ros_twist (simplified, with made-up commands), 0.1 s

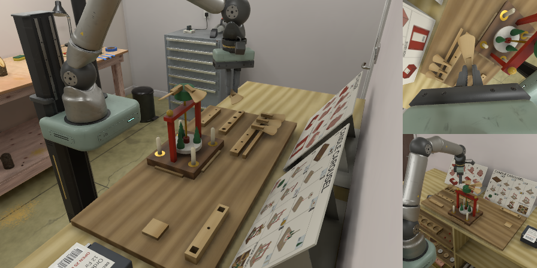R 572 105 1062, -1 0 -100, -78 -62 1, 10. Base. Camera 903 -687 1381, -42 77 -48, 88 48 -1

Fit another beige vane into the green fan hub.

twist: {linear: {x: -0.043, y: -0.044, z: 0.079}, angular: {x: -0.03, y: 0.03, z: -0.74}}
gripper: {position: 0.000}
cmd_vel: {linear: {x: 0.000, y: 0.000}, angular: {z: 0.00}}
